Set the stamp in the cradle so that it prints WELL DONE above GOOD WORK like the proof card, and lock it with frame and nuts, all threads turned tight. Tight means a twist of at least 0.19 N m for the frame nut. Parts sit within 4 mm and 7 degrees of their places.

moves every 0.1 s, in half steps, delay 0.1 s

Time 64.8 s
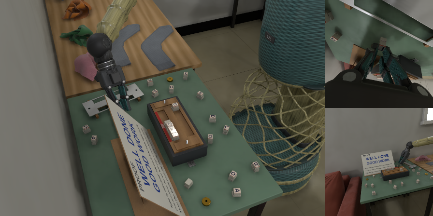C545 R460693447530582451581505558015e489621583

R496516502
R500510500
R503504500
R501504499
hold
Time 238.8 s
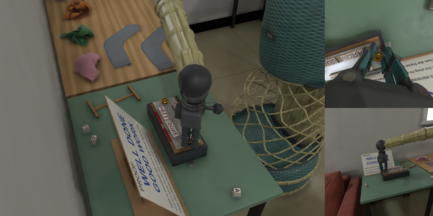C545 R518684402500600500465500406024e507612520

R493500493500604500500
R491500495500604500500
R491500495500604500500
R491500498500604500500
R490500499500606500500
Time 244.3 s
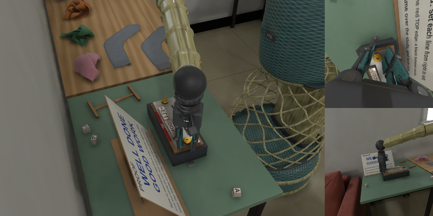C545 R515684400500600500401500511030e510603518

R510500501500396500500
R509500502500394500500
R507500507500394500500
R507498507499396501500
R506498508499396501500
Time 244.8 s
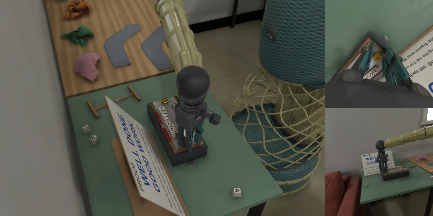C545 R517684401500600500438500421030e508610519

R505500510501400501500
R502500507500418500500
R500500506500440500500
R500500503500466500500
R501500501500492500489
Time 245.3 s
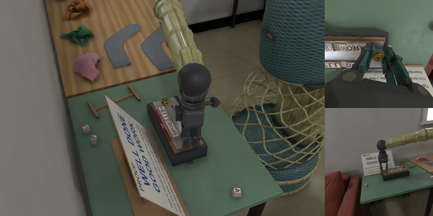C545 R518684403500600500510500400030e505614522

R501500499500524500500
R500500494500554500500
R500500492501580499500
R498500490501596499500
R495500490500604500493
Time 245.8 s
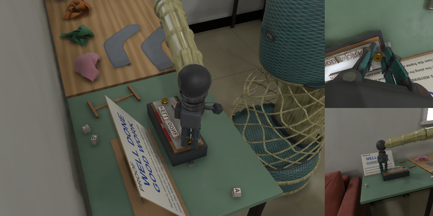C545 R518684402500600500465500406024e506612521

R494500492500604500504
R493500493500604500500
R491500495500604500500
R491500498500606500500
R490500499500606500500
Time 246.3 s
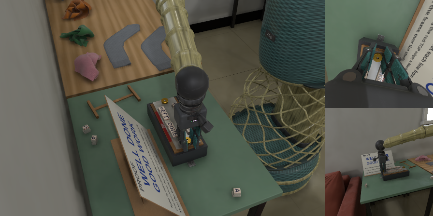C545 R516684400500600500402500479024e509607518

R490500502500604500500
R490502505500604500500
R490502505500602500500
R493502505500582500500
R496502504500558500500
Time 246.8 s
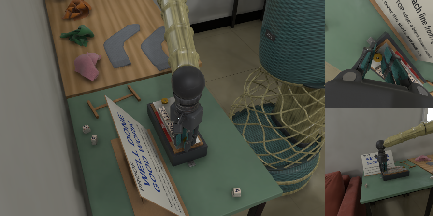C545 R514684401500600500428500570024e511600518

R497502503500534500500
R499502501500510500510
R501500499500476500505
R503500497500446500500
R505500494500420500500
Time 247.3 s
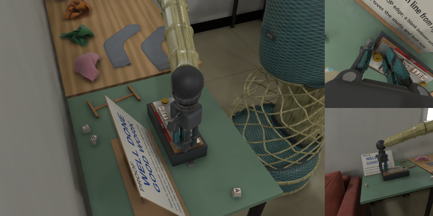C545 R513684401500600500434500575030e512599518

R508500494499402501500
R508500497499396501500
R508498500501396501500
R510500501501396501500
R513500501500396500500
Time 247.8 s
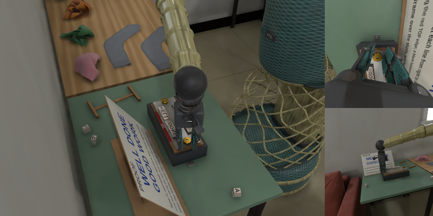C545 R516684400500600500400500490030e509605518

R510500504500396500500
R507500507500394500500
R507500507500394500500
R506500508500396500500
R503500508500400500500
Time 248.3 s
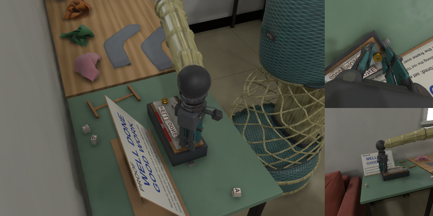C545 R518684401500600500447500415030e507611520

R502500507500418500500
R500500506500442500500
R500500503500466500500
R501500501500486500500
hold
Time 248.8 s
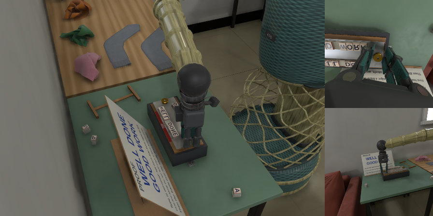C545 R518684403500600500512500401030e505615522

hold
hold
R500500497500526500489
R500500494500556500500
R500498492500580500500
R498498490500596500500
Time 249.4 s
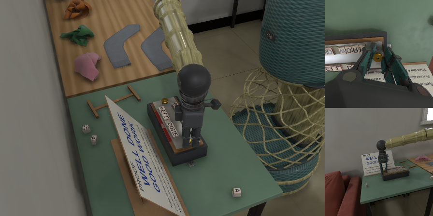C545 R518684402500600500492500400025e506614521

R497500492500604500500
R494500492500606500493
R493500493500604500504
R493500496500604500500
R491500498500604500500
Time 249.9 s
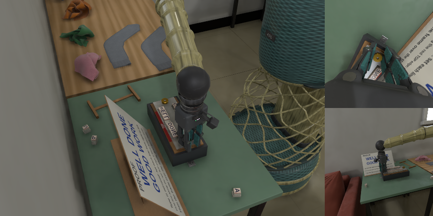C545 R517684400500600500413500451024e508609519

R490500499500606500500
R490500502500606500500e510470498
R490500505500604500500e511466500
R490500505500600500500
R493500505500582500500
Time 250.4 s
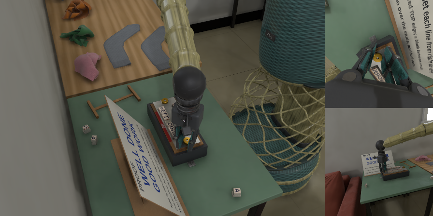C545 R514684400500600500412500548024e511601518

R496500504500560500500
R497500503500534500500
R499500501500508500510
R501500499500476500505
R503500497500448500500
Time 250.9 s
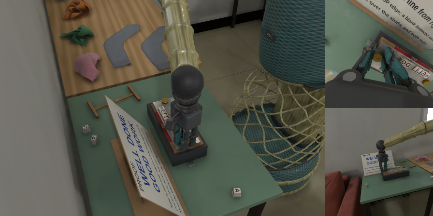C545 R513684401500600500444500583025e512598518

R505500494500422500500
R507498495499402501500
R510500498499396501500
R510498498500396500500
R511500500501394501500
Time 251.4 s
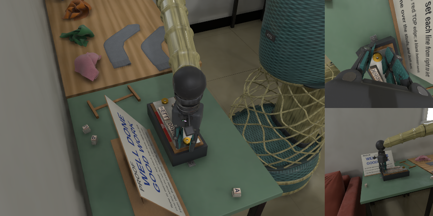C545 R515684400500600500402500521030e510604518

R510500501500394500500
R509500505500396500500
R507500507500396500500
R507500507499396501500
R506500508500396500500
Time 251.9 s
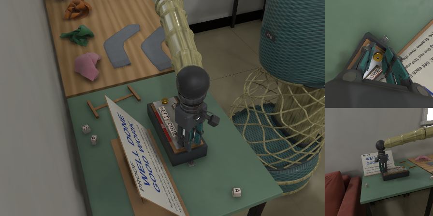C545 R517684401500600500424500435030e507610519

R503500508501398501500
R502500507500418500500
R500500506500442500500
R500500503500466500500
R503500500500490500489
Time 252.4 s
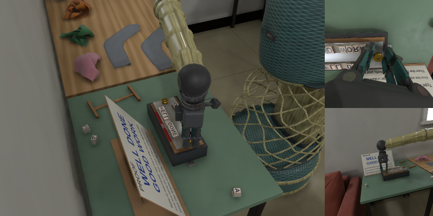C545 R518684403500600500502500400030e505614522

R503500497500524500500
R500500494500554500500
R498500493500580500500
R497500492500598500500
R494500492500604500493
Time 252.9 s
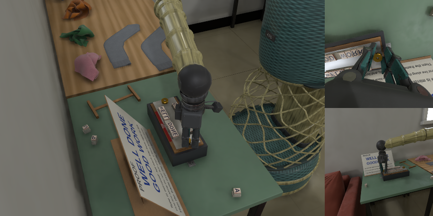C545 R518684402500600500474500403024e506613521

R494500492500604500504
R493500493500604500500
R491500495500606500500
R491500498500606500500
R490500499500604500500
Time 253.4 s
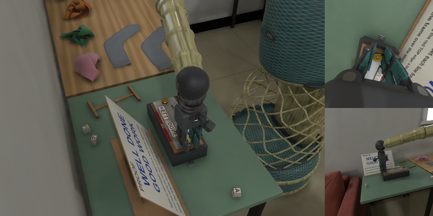C545 R517684400500600500408500460024e509607518

R490500502500604500500
R490500505500604500500
R492500506500600500500
R493500505500582500500
R496500504500560500500
